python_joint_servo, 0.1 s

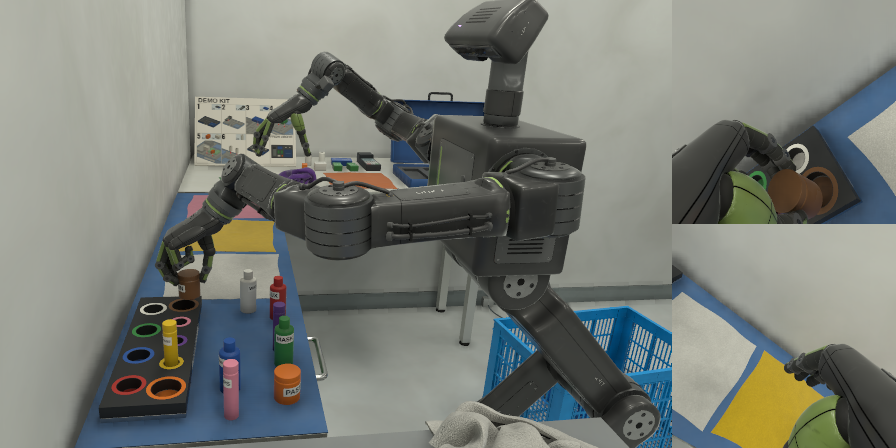R joints 46 89 -14 123 86 -87 33, 383 -379 1059, 0 0 -100, 100 0 0, 96, tips 15 -12 123, 21 106 124, 4 106 125, -13 107 122, -28 104 102. L joints 86 9 -89 78 -129 77 -107, 585 -36 889, 0 1 -100, -100 0 0, 33, tips 15 -21 124, 23 -69 126, 6 -69 125, -10 -42 56, -22 -42 51. Torso joints 354. Base. Camera 491 934 1321, -17 -93 -32, -98 17 5
right.servo_j([0.801, 1.546, -0.240, 2.147, 1.504, -1.514, 0.582])
right.gripper.move(0.096)
right.move_thumb(0.015, -0.012, 0.123)
right.move_index(0.021, 0.106, 0.124)
right.move_middle(0.004, 0.106, 0.125)
right.move_ring(-0.013, 0.107, 0.122)
right.move_little(-0.028, 0.104, 0.102)
left.servo_j([1.500, 0.150, -1.556, 1.358, -2.259, 1.348, -1.860])
left.gripper.move(0.033)
left.move_thumb(0.015, -0.021, 0.124)
left.move_index(0.023, -0.069, 0.126)
left.move_middle(0.006, -0.069, 0.125)
left.move_ring(-0.010, -0.042, 0.056)
left.move_little(-0.022, -0.042, 0.051)
torso.move(0.354)
base.move(0.000, 0.000, 0.000)

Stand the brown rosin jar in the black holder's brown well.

right.servo_j([0.802, 1.545, -0.239, 2.147, 1.504, -1.515, 0.583])
left.servo_j([1.486, 0.116, -1.565, 1.284, -2.269, 1.310, -1.880])
left.gripper.move(0.018)
left.move_thumb(0.016, -0.033, 0.122)
left.move_index(0.023, -0.063, 0.124)
left.move_middle(0.006, -0.062, 0.123)
left.move_ring(-0.011, -0.042, 0.056)
